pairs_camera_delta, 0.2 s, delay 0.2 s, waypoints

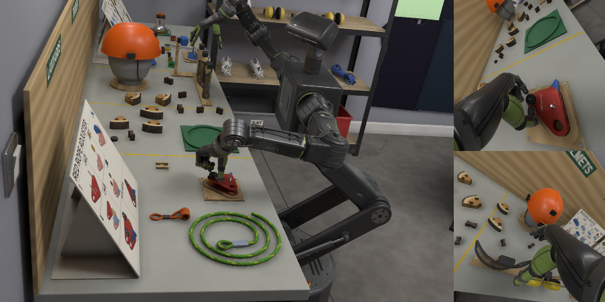R -84 -443 2189, -12 89 43, -99 -11 -5, 96, tips 15 -12 123, 21 106 124, 4 106 125, -13 107 122, -28 104 102. L -42 76 1588, -12 89 45, 51 44 -74, 18, tips 17 -24 106, 17 -70 108, 6 -43 74, -10 -40 66, -22 -39 60. Base. Camera 1659, 12 -89 -44

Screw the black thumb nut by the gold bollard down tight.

R: position x=-1 y=+0 z=+0 rotation rx=+0.4 ry=-0.1 rz=+0.0 thumb thumb_x=+0 thumb_y=+0 thumb_z=+0 | L: position x=+2 y=+0 z=+0 rotation rx=+3.3 ry=-24.0 rz=-11.9 grip=+1 thumb thumb_x=+0 thumb_y=+1 thumb_z=+0 index index_x=+0 index_y=+0 index_z=+0 middle middle_x=+0 middle_y=+0 middle_z=+0 ring ring_x=+0 ring_y=+0 ring_z=-1 little little_x=+0 little_y=+0 little_z=+0 | base forward=+0 left=+0 turn_left=+0.0
